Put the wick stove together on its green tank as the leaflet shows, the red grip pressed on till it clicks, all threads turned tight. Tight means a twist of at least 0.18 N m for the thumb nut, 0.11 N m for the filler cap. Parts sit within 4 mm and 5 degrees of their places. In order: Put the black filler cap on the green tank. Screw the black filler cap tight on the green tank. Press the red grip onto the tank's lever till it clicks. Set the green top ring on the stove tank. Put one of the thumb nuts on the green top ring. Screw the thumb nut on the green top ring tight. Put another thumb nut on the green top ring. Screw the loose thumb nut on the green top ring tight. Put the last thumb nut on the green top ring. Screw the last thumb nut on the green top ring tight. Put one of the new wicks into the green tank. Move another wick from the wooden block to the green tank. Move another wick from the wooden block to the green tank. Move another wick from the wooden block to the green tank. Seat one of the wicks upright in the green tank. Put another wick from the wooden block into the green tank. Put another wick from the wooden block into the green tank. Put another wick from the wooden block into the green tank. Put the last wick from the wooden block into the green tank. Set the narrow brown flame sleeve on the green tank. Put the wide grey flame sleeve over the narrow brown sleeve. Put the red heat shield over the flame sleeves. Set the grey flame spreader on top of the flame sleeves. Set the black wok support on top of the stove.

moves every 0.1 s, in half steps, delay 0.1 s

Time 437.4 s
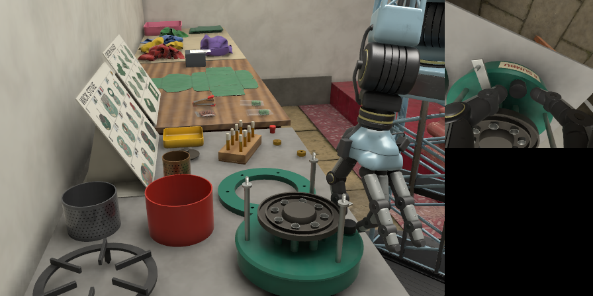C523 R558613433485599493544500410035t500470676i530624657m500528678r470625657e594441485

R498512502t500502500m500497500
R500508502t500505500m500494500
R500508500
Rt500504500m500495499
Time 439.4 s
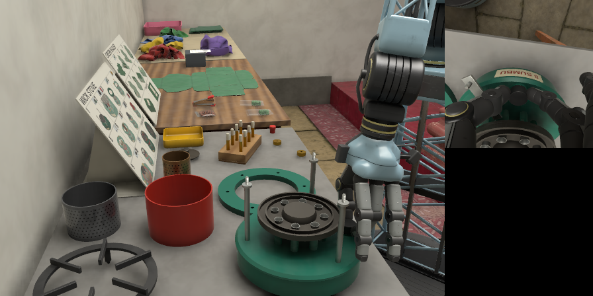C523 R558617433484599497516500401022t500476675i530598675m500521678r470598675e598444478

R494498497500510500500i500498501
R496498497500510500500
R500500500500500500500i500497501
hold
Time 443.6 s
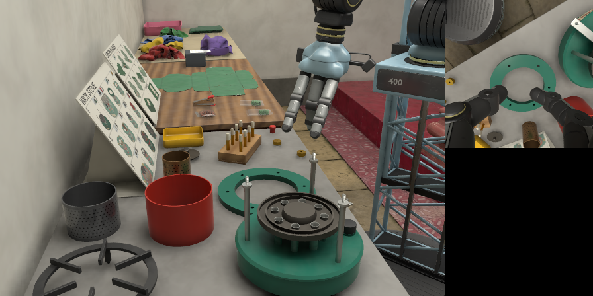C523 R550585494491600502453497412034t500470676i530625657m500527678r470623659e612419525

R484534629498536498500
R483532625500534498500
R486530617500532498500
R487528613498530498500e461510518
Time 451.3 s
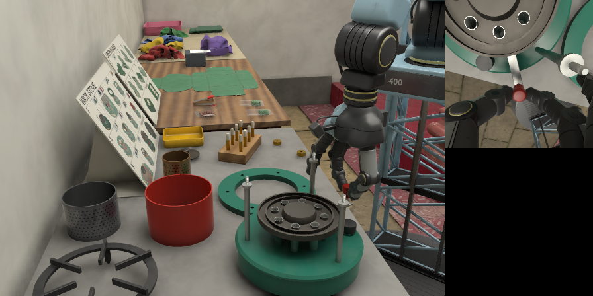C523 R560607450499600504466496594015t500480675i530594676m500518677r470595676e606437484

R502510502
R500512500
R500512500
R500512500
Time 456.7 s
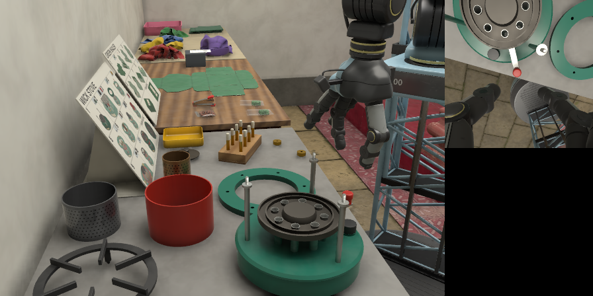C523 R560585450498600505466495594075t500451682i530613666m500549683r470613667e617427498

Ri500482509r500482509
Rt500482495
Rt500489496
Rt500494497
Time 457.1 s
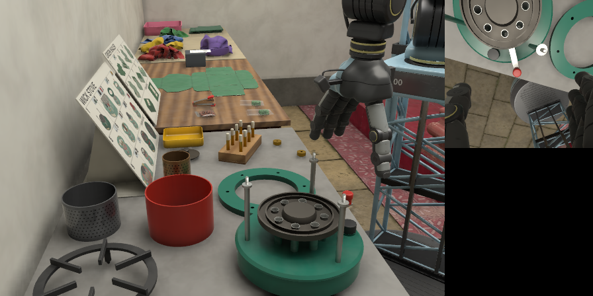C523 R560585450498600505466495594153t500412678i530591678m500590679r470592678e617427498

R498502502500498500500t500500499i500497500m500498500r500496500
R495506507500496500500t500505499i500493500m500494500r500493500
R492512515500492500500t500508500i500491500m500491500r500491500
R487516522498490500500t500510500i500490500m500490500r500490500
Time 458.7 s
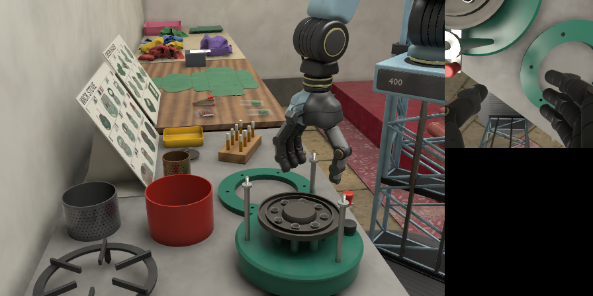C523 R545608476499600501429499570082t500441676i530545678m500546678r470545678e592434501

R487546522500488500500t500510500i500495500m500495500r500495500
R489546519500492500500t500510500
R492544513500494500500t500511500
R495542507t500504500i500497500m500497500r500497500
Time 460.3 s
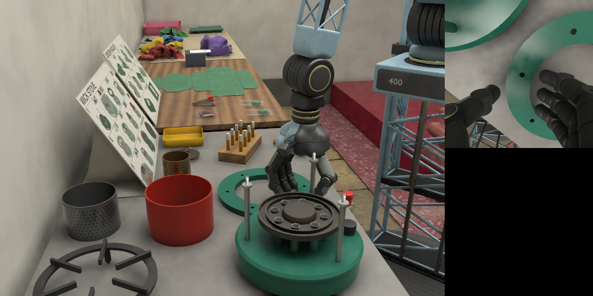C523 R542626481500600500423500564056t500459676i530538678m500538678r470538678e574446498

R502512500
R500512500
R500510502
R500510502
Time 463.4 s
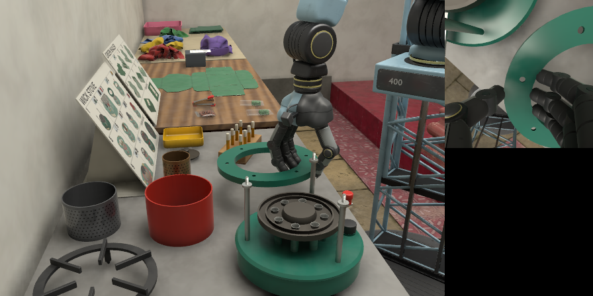C523 R543606480500600499421501562036t500467675i530533678m500526677r470533678e588433506

R507416483502488500500
R505424479502484500500
R506430475502482502500
R508438471502480502500
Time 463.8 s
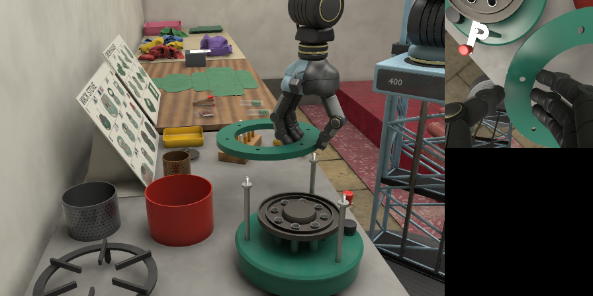C523 R544589477500600499416500555036t500467675i530533678m500526677r470533678e601425513

R511448467504476503500
R510458463502474502500
R512466461502474502500
R512474461502472502500
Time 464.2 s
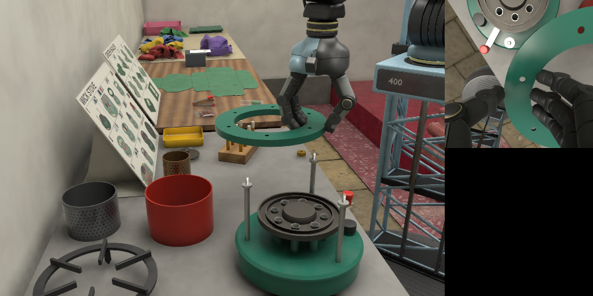C523 R546578470498600500408499540036t500467675i530533678m500526677r470533678e609422517

R513484457502470502500
R513492457502470502500
R513496455502468502500
R516498446499462504500
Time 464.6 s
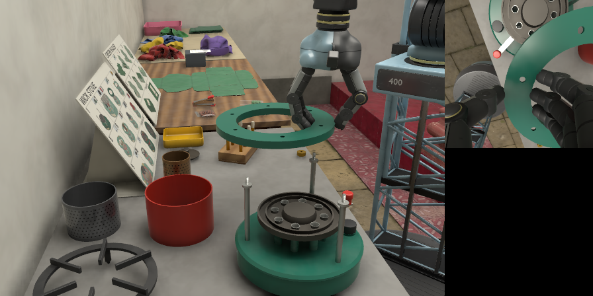C523 R548574462498600501402498520036t500467675i530533678m500526677r470533678e610422516

R518502438499456506500
R520502434499454506500
R518502438499456504500
R516506446499462504500
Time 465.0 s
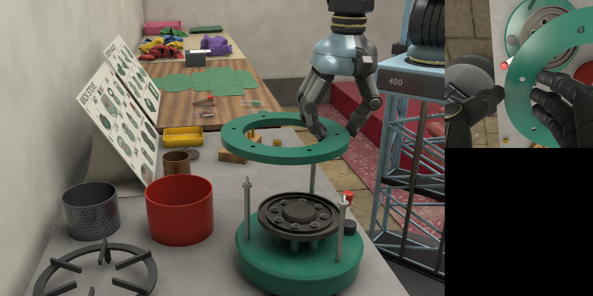C523 R552575450495600500401495491036t500467675i530533678m500526677r470533678e609423512

R513512457499470504500
R511522469497478504500e480512485
R507530481498486502500e478512485
R501534492
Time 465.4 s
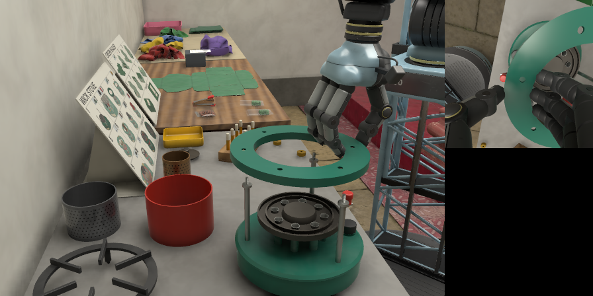C523 R555578440494600499405494468036t500467675i530533678m500526677r470533678e606426508

R502528498
R500516500
R500502502
hold
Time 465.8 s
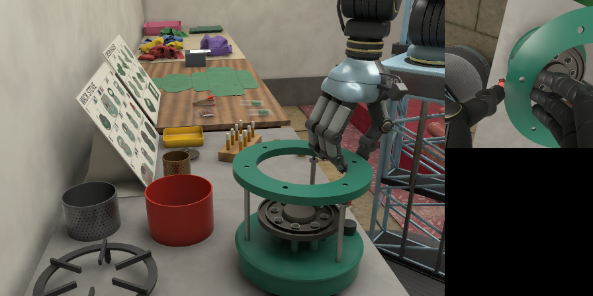C523 R555584439494600498406494466036t500467675i530533678m500526677r470533678e603428504

hold
R500500500
R500504500500500500500
R500508500500500498500
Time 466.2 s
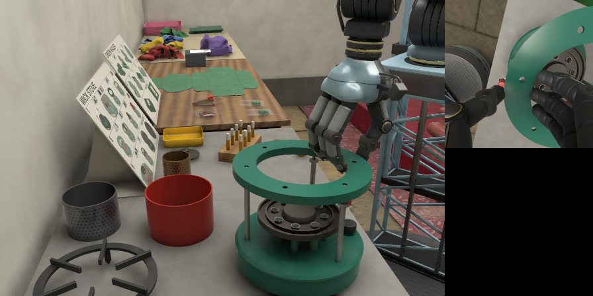C523 R555584439494600498406494466036t500467675i530533678m500526677r470533678e603428504

R500508498502500498500t500528491
R502508498
R502508498500500500500
R500508500
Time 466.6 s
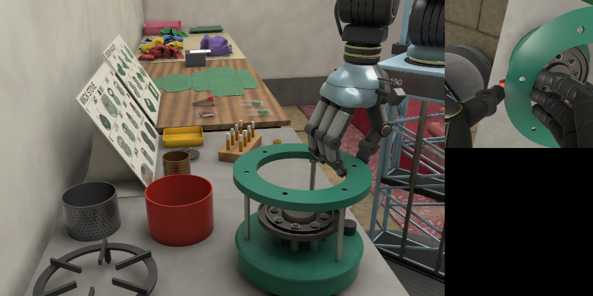C523 R555586439496600499406496466036t500467675i530533678m500526677r470533678e601429503

R498508502
R500510500
R502510500
R500510500
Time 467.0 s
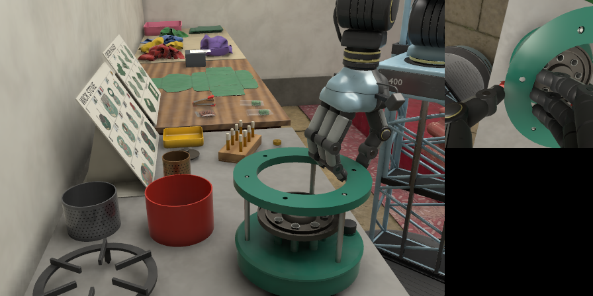C523 R555588439497600499406497466036t500467675i530533678m500526677r470533678e600430502

R500508500
R500508500
R500508502
R500506502
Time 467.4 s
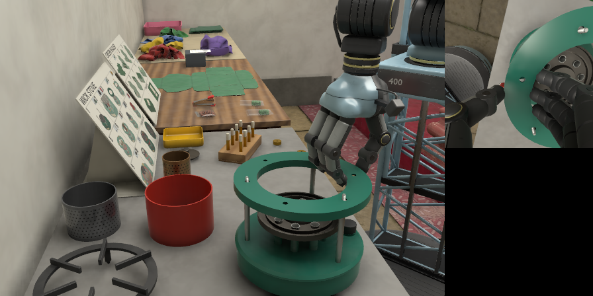C523 R555590439497600499406497466036t500467675i530533678m500526677r470533678e599431500

R500498500
hold
R500498500
hold
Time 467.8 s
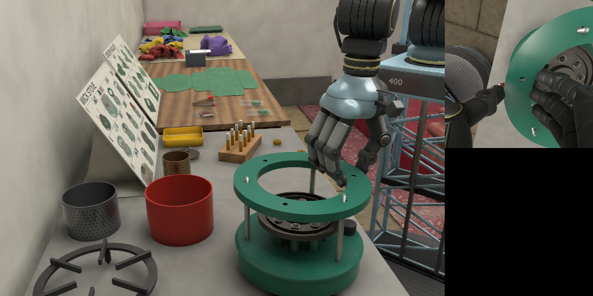C523 R555590439496600499406496466036t500467675i530533678m500526677r470533678e599431500

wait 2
R500498502500500500500t500520494i500486497m500492498r500485496
Rt500506498i500496499m500498499r500496499
R500498500t500499500i500501500m500501500r500501500
hold
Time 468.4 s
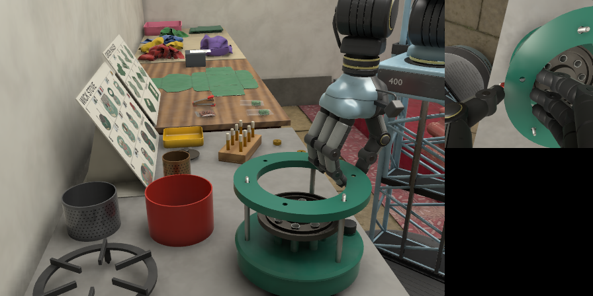C523 R555590439497600499406497466037t500467675i530533678m500527677r470533678e599431500

Rm500501500r500501500
Rt500499500i500501500m500501500
Rt500498500i500502500m500502500r500502500
hold
R500498500
R500488502i500499500r500499500
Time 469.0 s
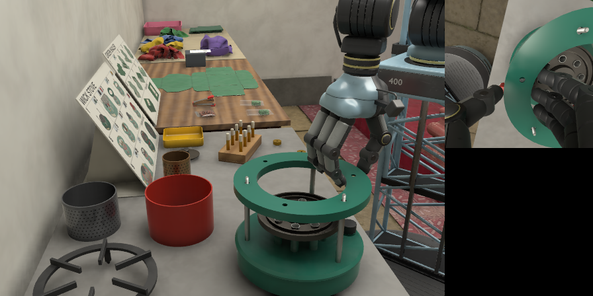C523 R555590439497600499406496466043t500464675i530536678m500529677r470536678e599431500

R500476502m500502500
R500464500m500504501
R496458497m500505501
R493458495500496498500
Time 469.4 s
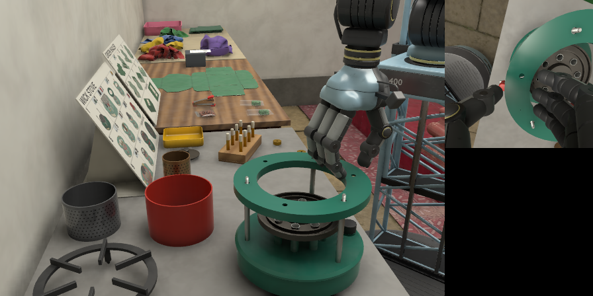C523 R555586439496600499406496466045t500463675i530536678m500531677r470536678e601429503

R489466492500494498500t500499501
R491482495
Rm500501500
hold
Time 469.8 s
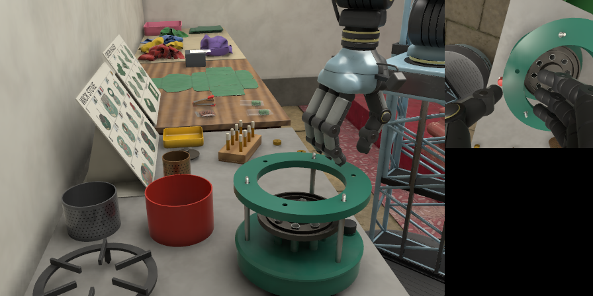C523 R553579438497600499407497463049t500463676i530536678m500535678r470535678e603427506

hold
Rt500497501i500505501m500503501r500505501
Rt500484505i500520503m500516504r500520503
Rt500464505i500551500m500535504r500551500
Rt500453500i500574484m500546500r500574484
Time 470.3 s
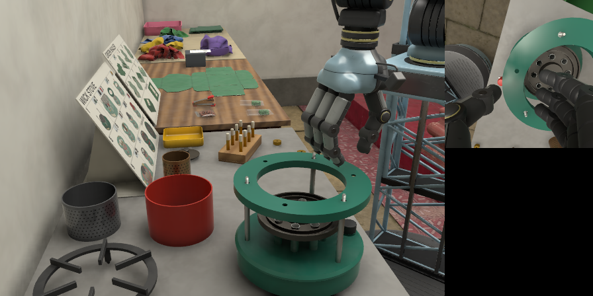C523 R553579438497600499407497463059t500458678i530542680m500540680r470542680e603427506

Rt500462497i500565476m500539496r500565476
Rt500478495i500539479r500539479
Rt500486495i500516488r500516488
Rt500493497i500507495r500506495
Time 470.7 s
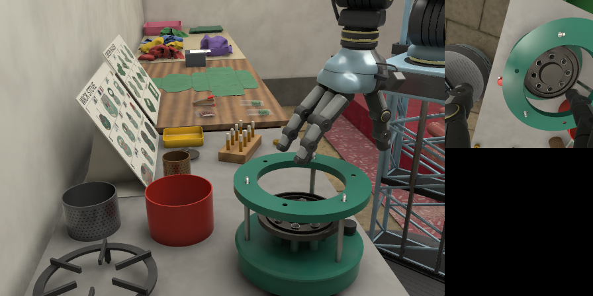C523 R553579438497600499407497463151t500414679i530618662m500588679r470618662e603427506

Rr500503498
R494492497500496500500t500502499m500497499
R485480492500492500500t500507500m500494500
R465474478500482500500t500509500m500491500
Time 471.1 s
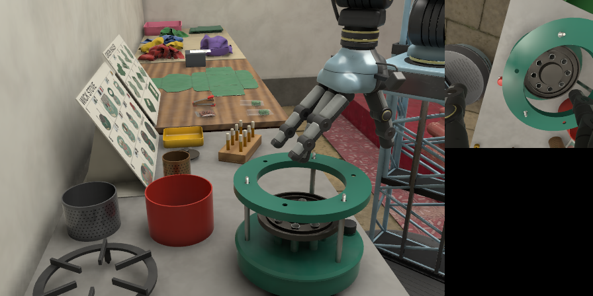C523 R553578437497600499407497462153t500408676i530625657m500589678r470625656e603427506

R443478463502470500500t500510500m500490500
R419486447502458500500t500510499m500490499
R402492439502450498500t500508499m500490499
R395492433500446498500t500507499m500490499
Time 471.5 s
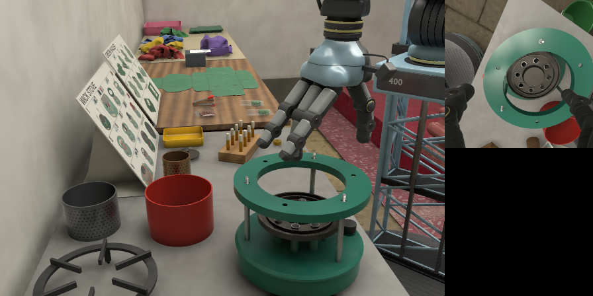C523 R542574430498600499417498445133t500420676i530625657m500576678r470625657e596430504

R393492431500446500500t500506500m500489500
R400492436500448500500t500507500m500489500
R411496444500454500500t500507500m500489501
R420502451500460502500t500508500m500489500
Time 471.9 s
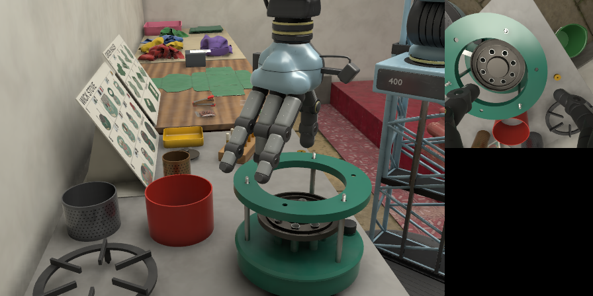C523 R521572417500600500444500417112t500428676i530625657m500563678r470625657e580442497

R430510455498464502500t500509500m500489500
R436518458498466502500t500509500m500488500
R439528460500468500500t500509500m500488500
R445538463500472500500t500509500m500488500
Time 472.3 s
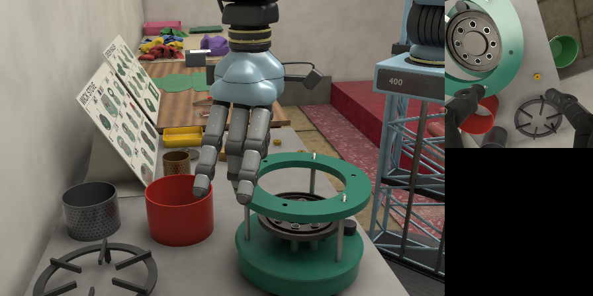C523 R506574407500600500469500405090t500437676i530625657m500550678r470625657e568454492

R449548466500474502500t500509500m500488500
R452558470500476502500t500509500m500488500
R460564474500478502500t500509500m500495500e459566478
R465574476500482502500t500510500m500495500
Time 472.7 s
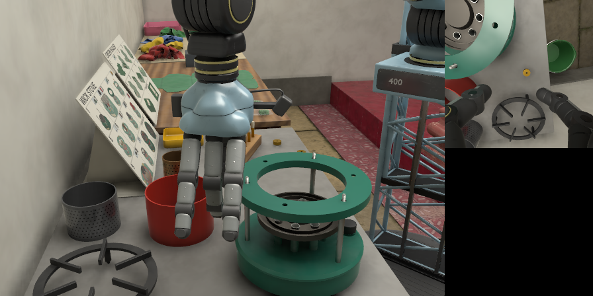C523 R495583400501600501488501401066t500447676i530625657m500536678r470625657e559468485

R470582481498486502500t500511500m500496500
R476592484498488502500t500512500
R482598487500490502500t500512500m500498500
R487598492500492502500t500503499i500499501m500494499
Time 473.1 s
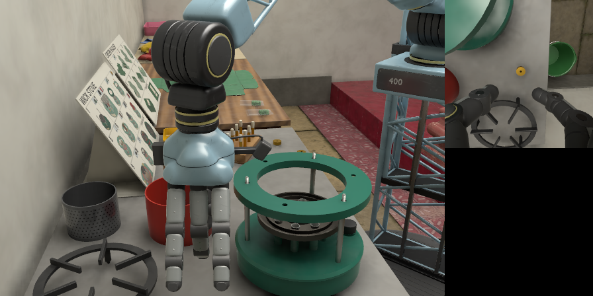C523 R489600396501600500499500400049t500458676i530625657m500530678r470625657e551482481

R493596495t500511497i500496503m500481494r500497503
R496584497t500503500i500499500m500501500r500500499
R498564500t500503500m500501501r500500499
R500538500t500501501i500503498m500511503r500502498
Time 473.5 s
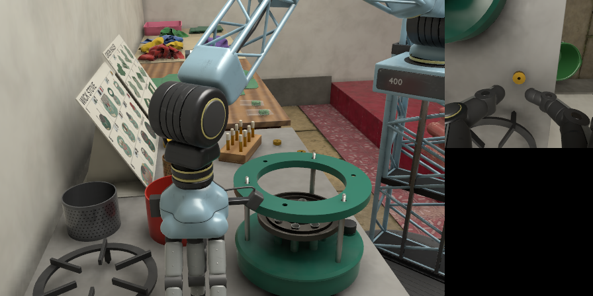C523 R486620395500600501503501400028t500468675i530622659m500519675r470623659e548495476

R500516500
hold
hold
hold
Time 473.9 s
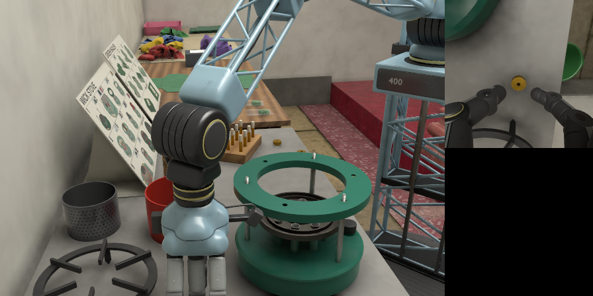C523 R486625395500600500503500400038t500468676i530625657m500529678r470625657e547498475

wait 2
R502504500
R502508500
R504510501500498498500
R502510498
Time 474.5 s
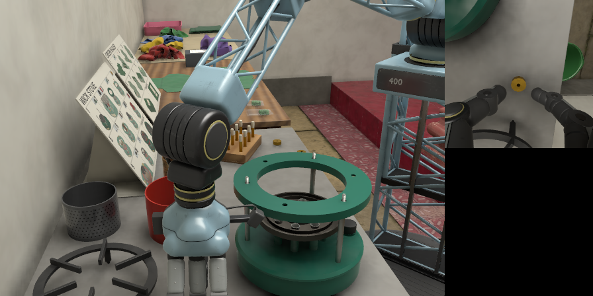C523 R487626395500600500503500400038t500469676i530625657m500529678r470625657e547498475

R502510500
R502510500
R502508500
R502510498
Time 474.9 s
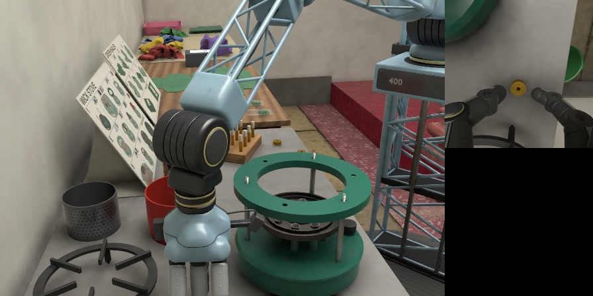C523 R487628395501600500504500400038t500469676i530625657m500529678r470625657e547499475

R500510498
R500510500
R500510502
R500512500
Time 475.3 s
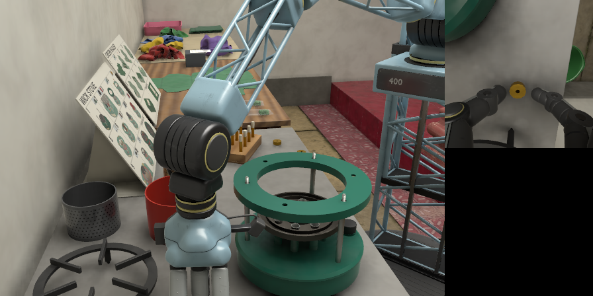C523 R487630395501600500504500400038t500469676i530625657m500529678r470625657e546501475

R500512500
R500510500t500501500m500499500
R500500500t500505500m500495500
Rt500508500m500492500
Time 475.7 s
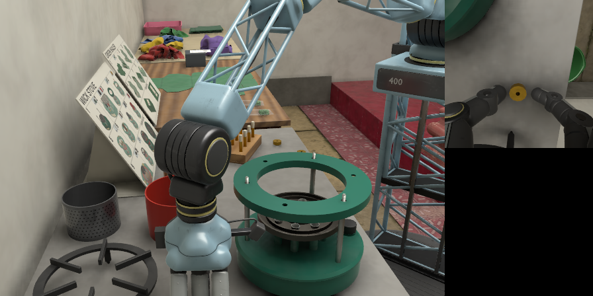C523 R487631395500600500504500400038t500469676i530625657m500529678r470625657e546502474

Rt500501500m500499500
Rt500503499i500497502m500496499r500496504
Rt500503499i500495504m500496499r500493506
Ri500494505r500493506
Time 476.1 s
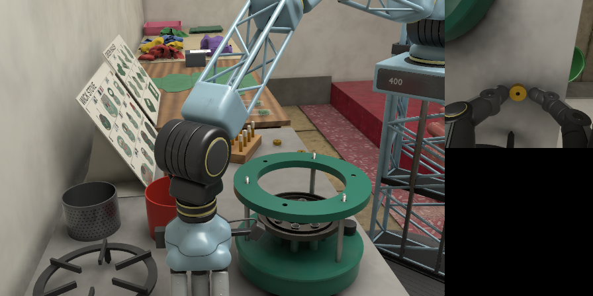C523 R487631395501600501504500400029t500473675i530624658m500525678r470624657e546502474

Rt500510498i500493506m500486496
Rt500520493i500492506m500471487r500495504
Rt500529487i500492506m500459477r500493505
Rt500527487i500492505r500492506
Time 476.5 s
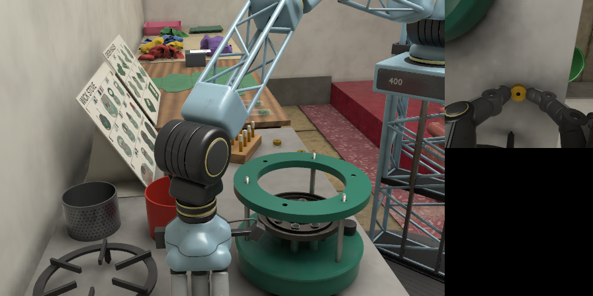C523 R487631395501600500504500400020t500477675i530616664m500520677r470617663e546502474

Rt500527488i500492505m500461479r500492505
Rt500525489i500492505m500462480r500492505
Ri500492505r500494504
R500496500t500524490i500492504m500463481r500493504
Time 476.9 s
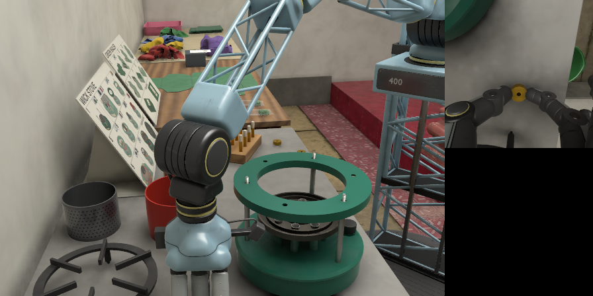C523 R487631395501600500504500400018t500478674i530606671m500519677r470607670e546502474

R500480502
R502458502i500496502m500464482r500498501
R505430507500496500500i500496502r500498501
R508410511500490498500
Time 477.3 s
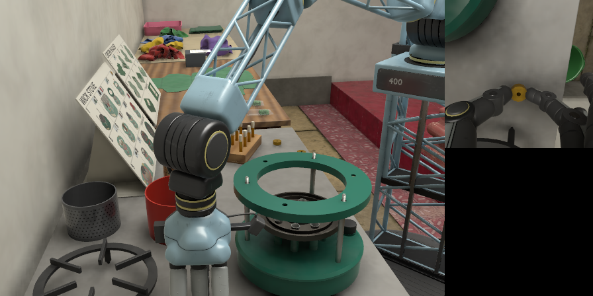C523 R487628395500600500504500400019t500478674i530598675m500519677r470601674e547499475

R513392522500482498500t500523490r500498501
R519384533500474500500t500522491m500465483r500498501
R525384546500464500500
R534388556502454498500m500466483
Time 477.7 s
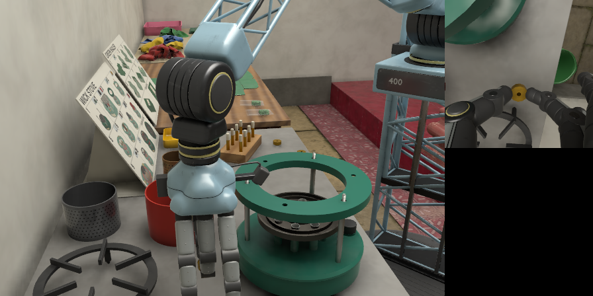C523 R490607399500600500516500401019t500478674i530595676m500520677r470599675e550483482

R536400566502448498500r500499500
R540408571502444498500t500521491r500499500
R543416573502442498500
R542426571502442498500m500467484r500497501
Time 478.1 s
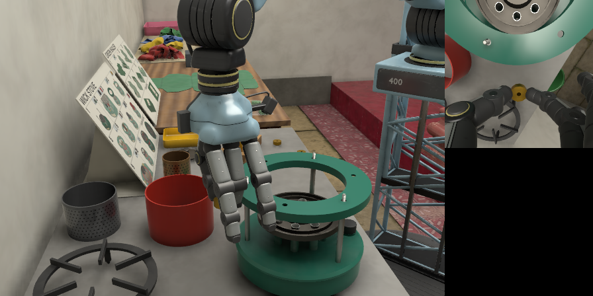C523 R497586411500600500549500413019t500478675i530595676m500520677r470598675e555463497

R539448565502448498500e517448571
R530472553502456498500
R522502540502466498500
R518524529502476498500
